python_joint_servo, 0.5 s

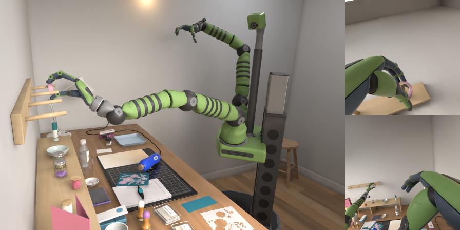R joints -30 -3 -7 77 33 62 -6, 455 -64 736, -12 75 -65, 83 43 35, 118, tips 15 -28 141, 23 110 144, 6 110 144. L joints 47 50 -20 34 -32 -52 45, 697 945 475, 91 40 -9, -7 -7 -100, 47, tips 15 -18 147, 23 -79 144, 6 -81 144. Torso joints 410. Camera -25 1706 641, 29 -92 -25, -95 -31 3
right.servo_j([-0.524, -0.052, -0.123, 1.349, 0.578, 1.085, -0.106])
right.gripper.move(0.118)
right.move_thumb(0.015, -0.028, 0.141)
right.move_index(0.023, 0.110, 0.144)
right.move_middle(0.006, 0.110, 0.144)
left.servo_j([0.819, 0.871, -0.346, 0.588, -0.552, -0.902, 0.793])
left.gripper.move(0.047)
left.move_thumb(0.015, -0.018, 0.147)
left.move_index(0.023, -0.079, 0.144)
left.move_middle(0.006, -0.081, 0.144)
torso.move(0.410)

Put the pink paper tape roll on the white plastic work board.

left.gripper.move(0.029)
left.move_thumb(0.016, -0.030, 0.147)
left.move_index(0.022, -0.070, 0.143)
left.move_middle(0.006, -0.076, 0.143)
